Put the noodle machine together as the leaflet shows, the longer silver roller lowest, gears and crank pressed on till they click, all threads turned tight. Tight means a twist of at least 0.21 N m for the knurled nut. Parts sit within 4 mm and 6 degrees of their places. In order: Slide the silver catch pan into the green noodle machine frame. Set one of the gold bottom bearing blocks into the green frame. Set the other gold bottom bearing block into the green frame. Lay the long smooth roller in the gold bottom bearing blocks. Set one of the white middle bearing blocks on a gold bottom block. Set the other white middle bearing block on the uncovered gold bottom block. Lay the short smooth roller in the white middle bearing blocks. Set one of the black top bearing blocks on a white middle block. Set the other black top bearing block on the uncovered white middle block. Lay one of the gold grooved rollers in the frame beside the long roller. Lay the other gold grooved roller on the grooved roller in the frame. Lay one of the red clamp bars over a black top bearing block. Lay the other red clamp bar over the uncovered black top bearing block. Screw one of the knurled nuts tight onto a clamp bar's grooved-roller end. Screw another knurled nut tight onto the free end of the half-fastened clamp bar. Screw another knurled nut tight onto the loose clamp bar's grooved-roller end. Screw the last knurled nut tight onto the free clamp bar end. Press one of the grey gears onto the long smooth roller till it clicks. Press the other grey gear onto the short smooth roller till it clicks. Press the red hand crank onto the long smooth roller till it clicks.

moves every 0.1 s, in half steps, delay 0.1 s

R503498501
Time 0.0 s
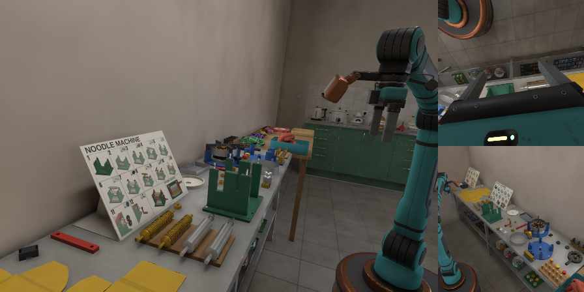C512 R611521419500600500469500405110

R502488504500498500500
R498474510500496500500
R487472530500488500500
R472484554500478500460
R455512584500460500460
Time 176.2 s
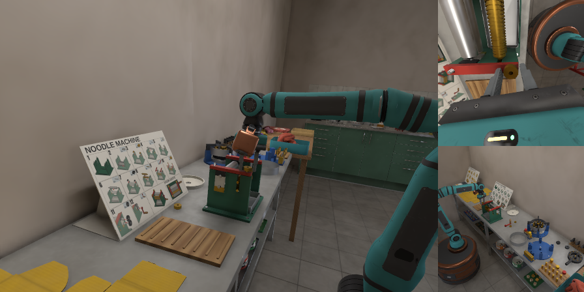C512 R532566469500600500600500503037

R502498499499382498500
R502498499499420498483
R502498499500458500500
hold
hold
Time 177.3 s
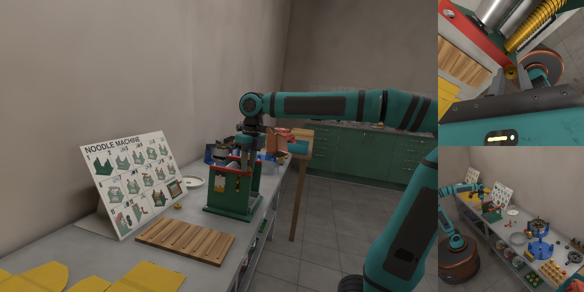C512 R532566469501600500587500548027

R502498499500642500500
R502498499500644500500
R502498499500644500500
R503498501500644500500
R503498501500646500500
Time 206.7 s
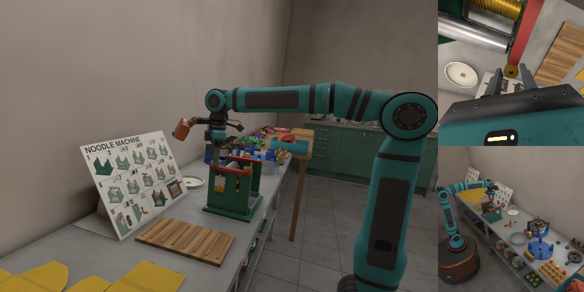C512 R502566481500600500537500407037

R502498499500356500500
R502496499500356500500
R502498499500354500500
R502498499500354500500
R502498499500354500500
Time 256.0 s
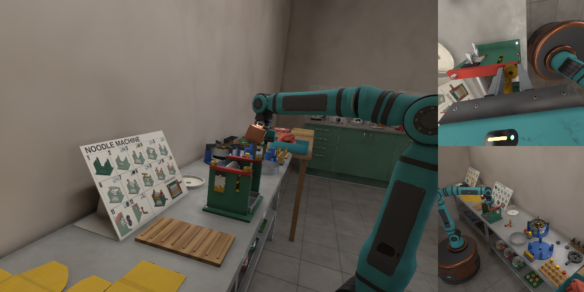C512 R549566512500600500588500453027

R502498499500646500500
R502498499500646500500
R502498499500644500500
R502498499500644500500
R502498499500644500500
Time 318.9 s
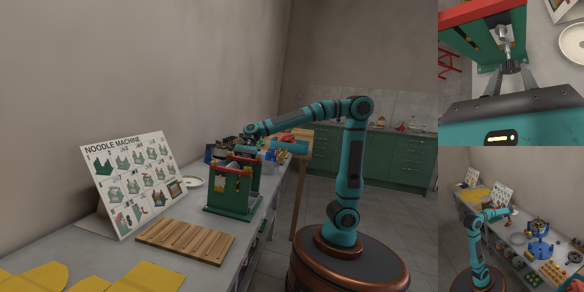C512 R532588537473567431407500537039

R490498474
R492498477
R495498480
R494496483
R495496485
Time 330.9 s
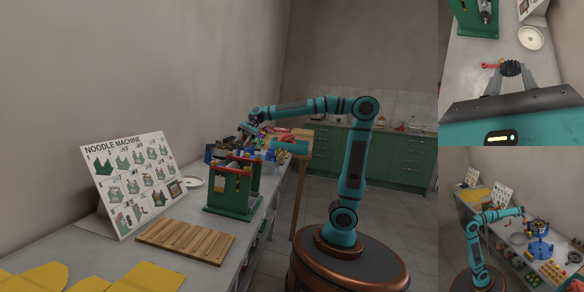C512 R534568579458564435409469528039

R496532322458506471500
R493534330463504473500
R490534342470502477500
R488528372479502483500
R489520404489500490500
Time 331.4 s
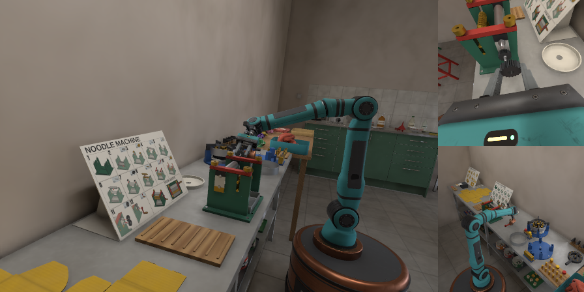C512 R532574544467552421407496537039

R492510440493500494500
R493504466
hold
R499500494
hold
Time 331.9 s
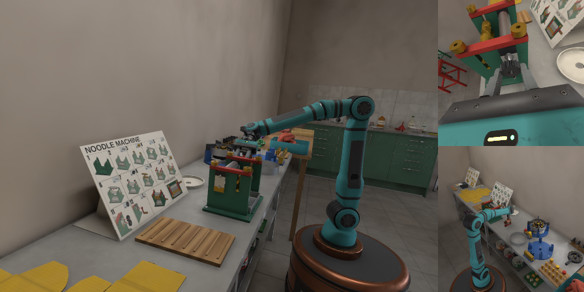C512 R531576533468550419407501537039

R502498499
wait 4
R503498503
hold
hold
R503496503
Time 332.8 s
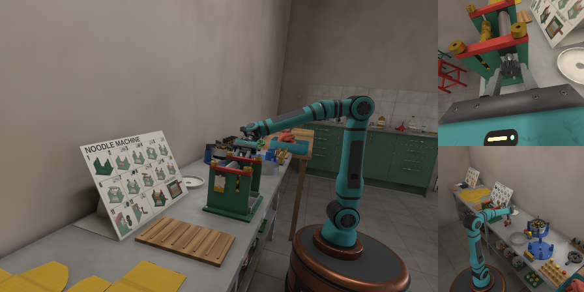C512 R531577533468550419407501537039

hold
hold
hold
R500498496
R498498490
R496498486
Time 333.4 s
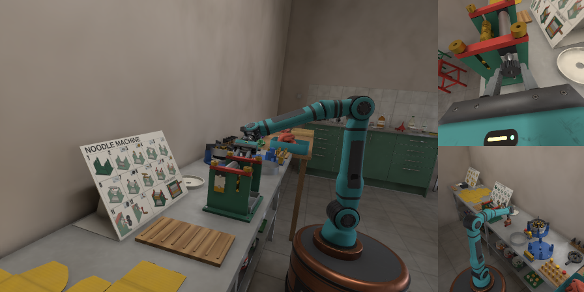C512 R531577533468550419407501537039

R495498485
R495498485
R496498486
hold
hold
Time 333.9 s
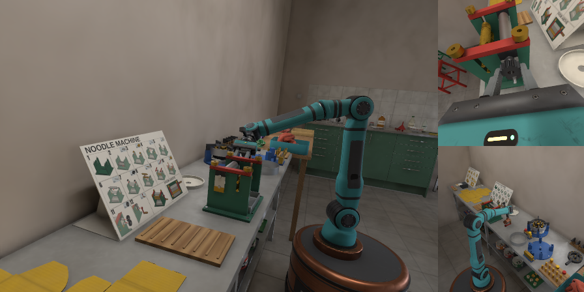C512 R530577530469550419407501537039

hold
hold
hold
R499496494
R496496486
R494498483
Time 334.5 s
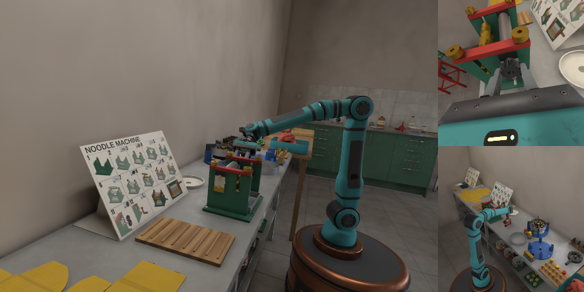C512 R529577529468550419407501537038

R495498485
R496498486
R497498488
R499498492
hold
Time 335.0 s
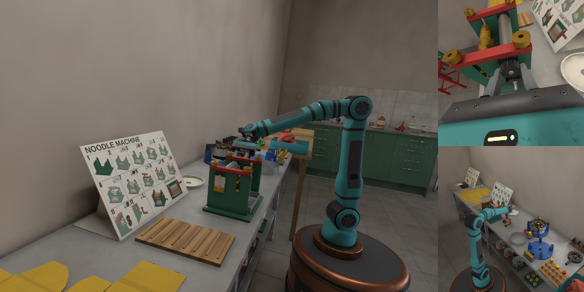C512 R528577526469550419407501537039

hold
R502498499
R504496505
R507496510
R508496514
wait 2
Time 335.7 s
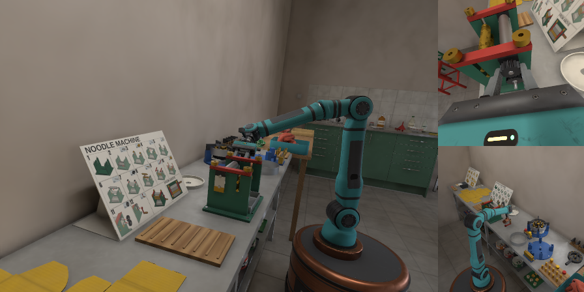C512 R529577527468549419407501537038

hold
R501496502
hold
R500496500
R502496499503500501514
hold
R503496501
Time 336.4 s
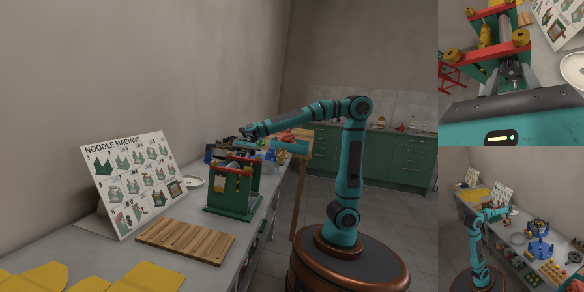C512 R528577527468550419407500537052

R503498501500500500500
hold
hold
hold
R509496520
R519498542503500503500
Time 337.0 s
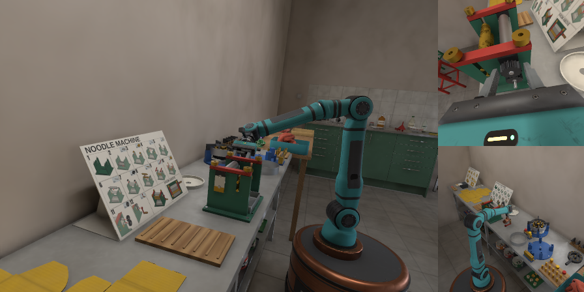C512 R529577528469550419407500537052

R528504562521492512500
R534510570542482525500
R535518572569468541500
R537526571590456553491
R535530568602444561500
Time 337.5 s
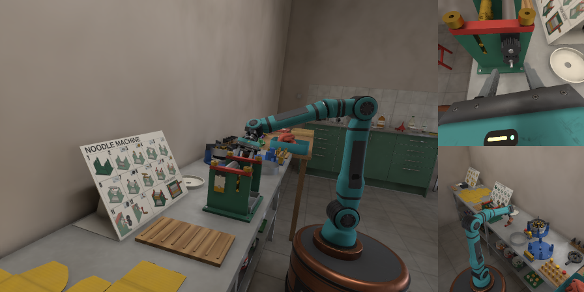C512 R535580541468567434406473518044

R533530564607436561500
R531528558607430561500
R527526556606426559500
R526528552604420556500
R524530548604418554500
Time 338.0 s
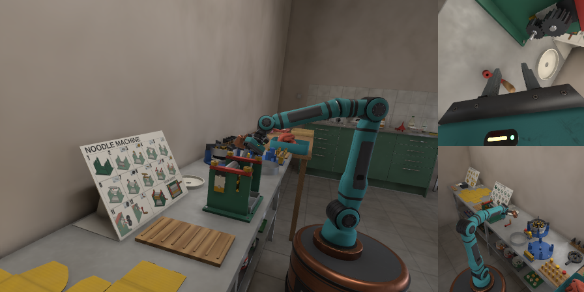C512 R541587554456586474435450443043

R524534544600414551500
R523538540596416546500
R519538531584426539500
R514538520564442530500
R509530509541464519500
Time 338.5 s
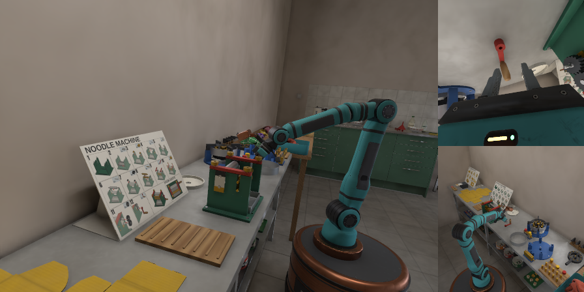C512 R544595562436577498492491401043

R504522505522480510500
R503512501
hold
hold
hold
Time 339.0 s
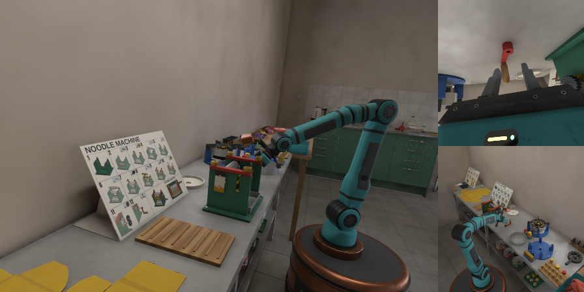C512 R545598562433574499501500400043

R500514500
R499532498
R499550498
R501556497
R502552499
R502540499
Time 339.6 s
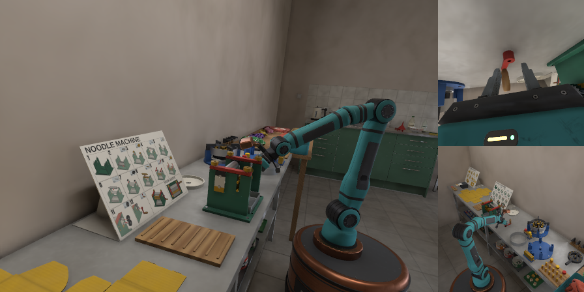C512 R544606562433574499501500400043

R503526501
hold
hold
R502498499500500500460
R502498499500500500460
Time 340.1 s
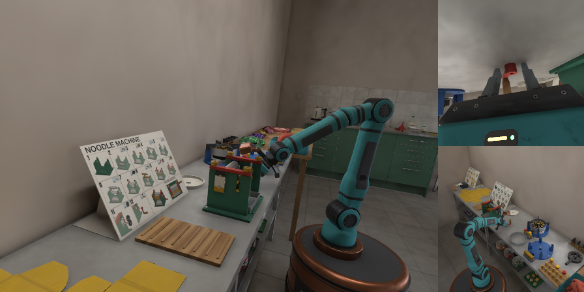C512 R544610562433574499501500400043

R502498499500500500460
R502498499500500500478
hold
hold
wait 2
R502480499490508498500
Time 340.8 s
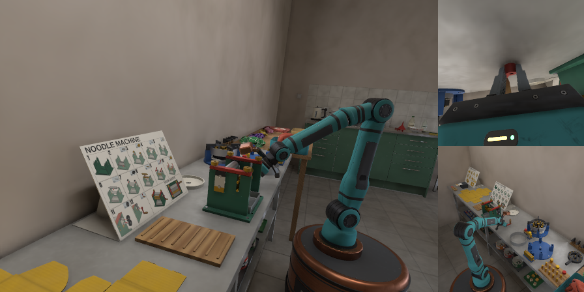C512 R544610562433574499501500400022

R502462499480518494500
R501440497455540488500
R500426491432562480500
R497424484416576475500
R494428476408580472500
